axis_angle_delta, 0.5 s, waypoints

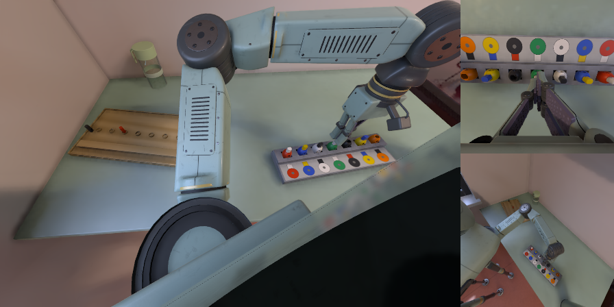R 327 -440 82, 0 0 -100, 26 96 0, 0. Base. Head -27 57. Camera 218 -31 429, 48 -24 -84, -45 -89 0

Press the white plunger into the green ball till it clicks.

position: 0.0 0.0 -2.1; rotation: 0.87 0.19 0.46 0.1; gripper: 0.0
base: 0.0 0.0 0.0
